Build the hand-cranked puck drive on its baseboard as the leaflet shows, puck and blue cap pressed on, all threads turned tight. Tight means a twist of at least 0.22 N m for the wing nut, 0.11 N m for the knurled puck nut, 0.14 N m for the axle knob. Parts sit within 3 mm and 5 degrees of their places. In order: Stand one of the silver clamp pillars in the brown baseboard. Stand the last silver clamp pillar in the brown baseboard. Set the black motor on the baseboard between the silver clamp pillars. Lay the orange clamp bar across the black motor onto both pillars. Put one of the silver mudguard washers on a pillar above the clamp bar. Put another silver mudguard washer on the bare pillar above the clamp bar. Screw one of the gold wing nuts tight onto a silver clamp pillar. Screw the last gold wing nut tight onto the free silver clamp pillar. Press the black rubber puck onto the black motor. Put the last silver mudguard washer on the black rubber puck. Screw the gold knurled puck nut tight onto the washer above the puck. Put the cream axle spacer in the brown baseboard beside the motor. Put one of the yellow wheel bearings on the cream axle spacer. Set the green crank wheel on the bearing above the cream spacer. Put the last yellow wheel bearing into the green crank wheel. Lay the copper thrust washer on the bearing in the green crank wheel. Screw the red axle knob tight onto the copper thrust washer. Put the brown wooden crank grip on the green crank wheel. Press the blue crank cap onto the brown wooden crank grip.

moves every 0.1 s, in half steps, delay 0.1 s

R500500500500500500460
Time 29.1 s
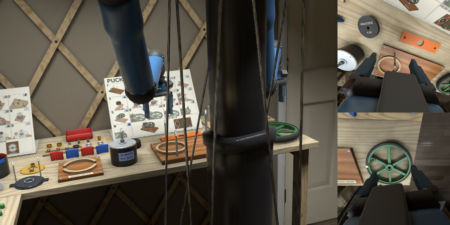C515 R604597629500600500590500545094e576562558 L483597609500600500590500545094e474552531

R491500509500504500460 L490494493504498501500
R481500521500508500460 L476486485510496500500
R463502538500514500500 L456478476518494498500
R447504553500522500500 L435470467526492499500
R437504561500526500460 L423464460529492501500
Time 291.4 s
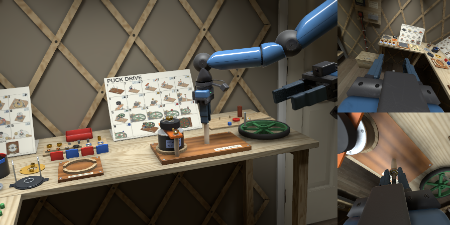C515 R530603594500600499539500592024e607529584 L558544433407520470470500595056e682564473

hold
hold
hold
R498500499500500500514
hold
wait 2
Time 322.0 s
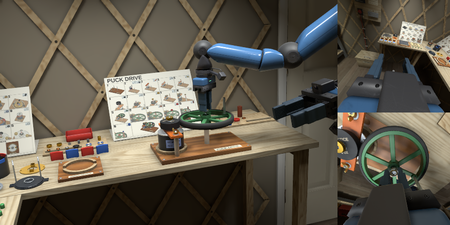C515 R530591594500600500556500583024e609541584 L558554433407520470470500595056e682573473

R501510498500466500500
R501508498500464500500
R501506498498464499500
R501504498498464499500
R501502498500464500500
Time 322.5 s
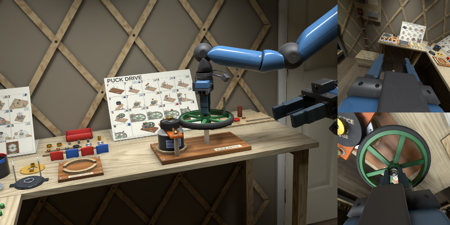C515 R530593594500600500526500597024e609541584 L558554433407520470470500595056e682573473

R501502498500464500500
R501504498500464500500
R501502498500464500500
R501502498500464500500
R500502497498468499500
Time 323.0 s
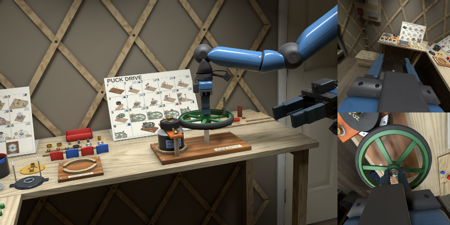C515 R530594594500600500492500600024e609541583 L558554433407520470470500595056e682573473

R501502498498474499500
R501500498500486500500
hold
hold
R501500498500500500514
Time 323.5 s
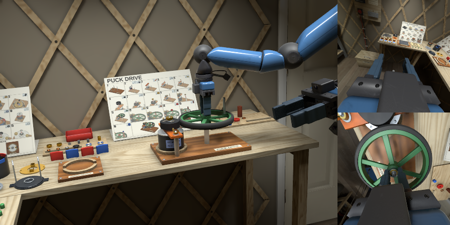C515 R530594594500600500476500597024e609541584 L558554433407520470470500595056e682573473

hold
hold
hold
hold
hold
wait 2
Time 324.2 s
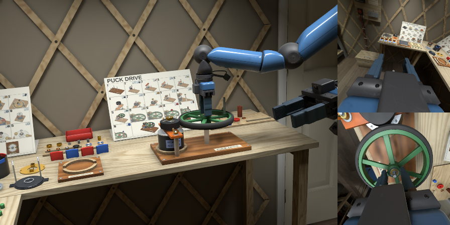C515 R530594594500600500476500597038e609541583 L558554433407520470470500595056e682573473

hold
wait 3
R500478500500500500497
R502458504
R506452512499502502500
R515458523498508499500
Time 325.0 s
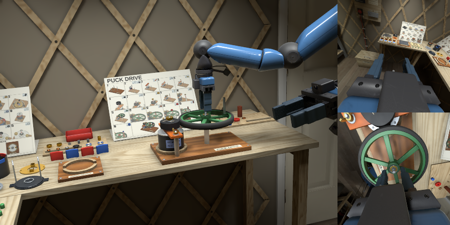C515 R530587595500600500477500597038e609541584 L558554433407520470470500595056e682573473

R531476549498516499500
R544496573500522500500
R552510586500526500500
R554514590500528500500
R557520589501528498500
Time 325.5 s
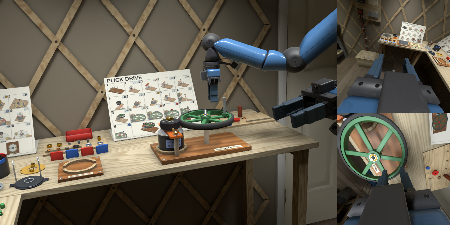C515 R542586614499600499497501600035e617547593 L558554433407520470470500595056e682573473

R555522588501528498500
R554522587500528500500
R554524587500528500500
R554526587500528500500
R554526587501526498500
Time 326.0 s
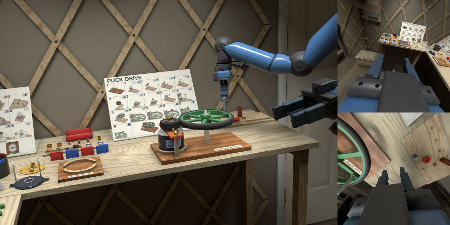C515 R557593638500600499524501597035e626552603 L558554433407520470470500595056e682573473

R554526587501526498500
R554526587500528500500
R554528587502528501500
R552530586502526501500
R552532586500526500500
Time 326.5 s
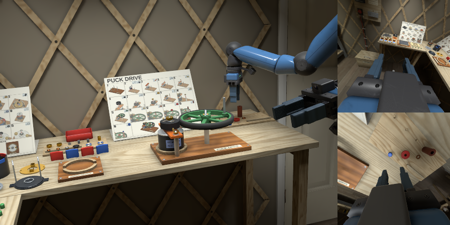C515 R572601662500600499548501588035e633553612 L558554433407520470470500595056e682573473

R551532583501526498500
R547534575501524498500
R538538564502520501500
R524538539502512501500
R510536514
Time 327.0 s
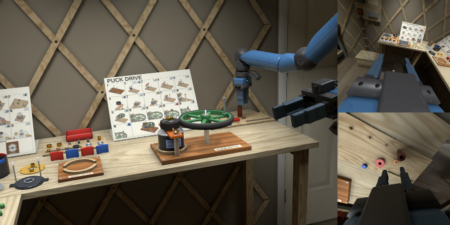C515 R583611681500600499564501576035e637549622 L558554433407520470470500595056e682573473

R502520504
R500504500
hold
R501500498500502500500
R500500500
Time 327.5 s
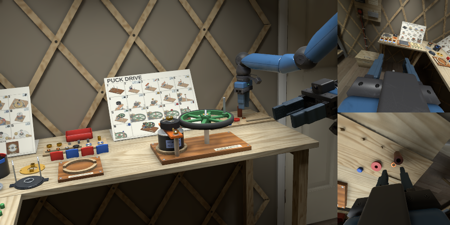C515 R584614681500600500565500576035e637549622 L558554433407520470470500595056e682573473

R500500500500500500500
hold
R500504500
R500508500
R500508500
R500508500
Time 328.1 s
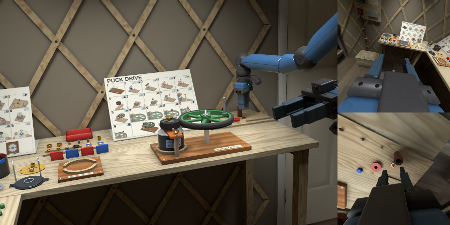C515 R584615681500600500565500576035e637549622 L558554433407520470470500595056e682573473

R500510500
R500510500
R500510500
R500510500
R501510498
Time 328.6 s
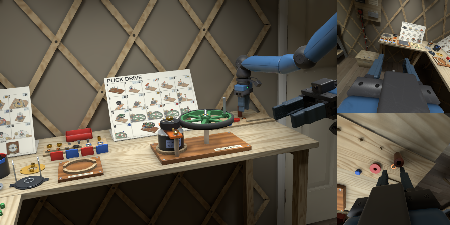C515 R583618681500600500565500576035e637548622 L558554433407520470470500595056e682573473

R501510498
R500510500
R500510500
R500510500
R500510500
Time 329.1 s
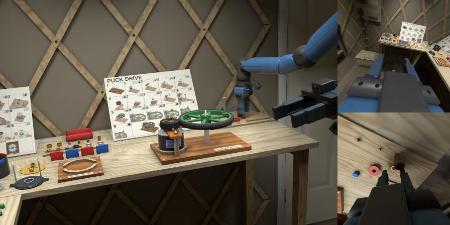C515 R584620681500600500565500576035e636548623 L558554433407520470470500595056e682573473

R500510500
R501510498
R500508500
R500510500
R500510500
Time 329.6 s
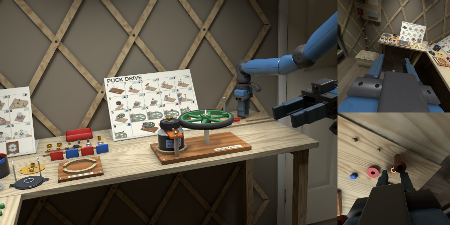C515 R583624681500600500565500576035e636547623 L558554433407520470470500595056e682573473

R500508500
R500508500
R500508500
R500506500
R502506501
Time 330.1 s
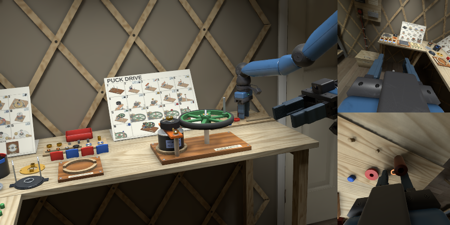C515 R583626681500600500565500576035e635546624 L558554433407520470470500595056e682573473

hold
R500500500
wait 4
R501500498
hold
hold
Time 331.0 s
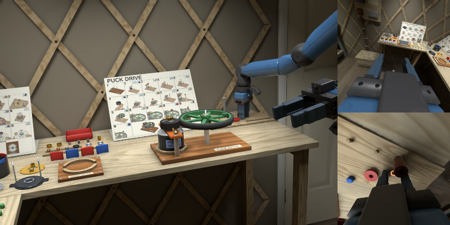C515 R584627681500600500565500576035e635546624 L558554433407520470470500595056e682573473

hold
R500500500500500500465
hold
hold
hold
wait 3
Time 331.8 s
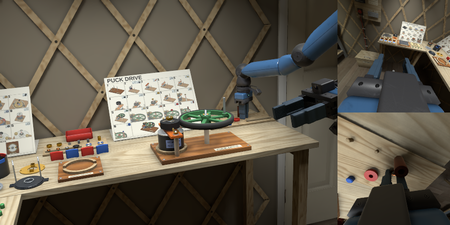C515 R584627681500600500565500576017e635546624 L558554433407520470470500595056e682573473

hold
R500476500
R500452500
R501432498
R499420494
R490430483
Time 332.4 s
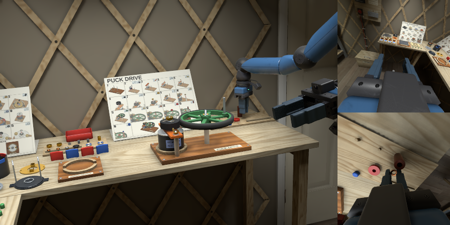C515 R584618681500600500565500576017e637549622 L558554433407520470470500595056e682573473

R478450465
R462462439500498500500
R449466420
R445470412
R446474410498498499500
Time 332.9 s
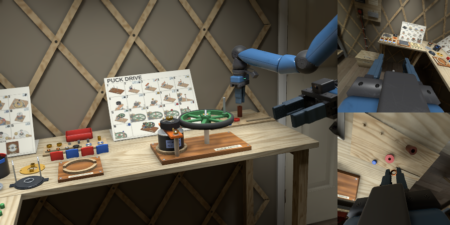C515 R574603666500600500565500576017e634553612 L558554433407520470470500595056e682573473

R446476410
R445478412500498500500
R445478412
R444478409499498502500
R444478409
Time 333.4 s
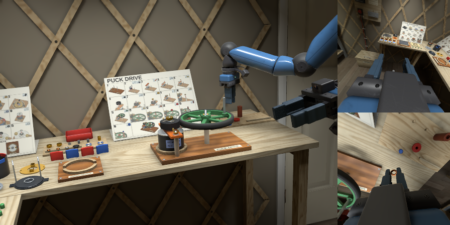C515 R559596641500600501563500577017e627553602 L558554433407520470470500595056e682573473

R444480409500498500500
R444480409
R446480410498498499500
R445478412
R445478412499498502500
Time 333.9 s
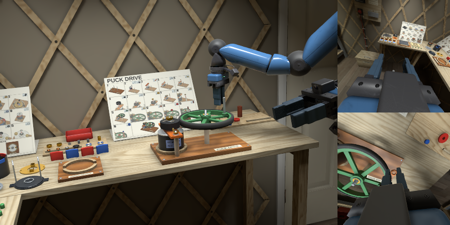C515 R544591616501600500562499579017e617548592 L558554433407520470470500595056e682573473

R446480413
R451482421
R464486440500498500500
R478490465
R488494482
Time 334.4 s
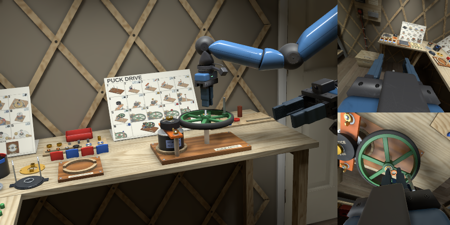C515 R531586596500600500561499579017e609540584 L558554433407520470470500595056e682573473

R494496491
hold
hold
hold
R501502498
R501506498
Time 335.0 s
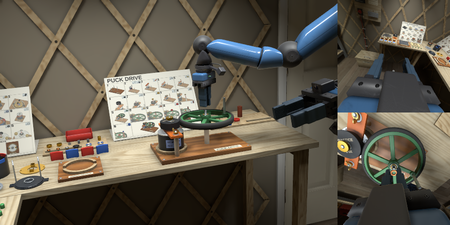C515 R530586594500600500561500579017e608540584 L558554433407520470470500595056e682573473

R500508500
R502508501
R502508501
R500510500
R500510500
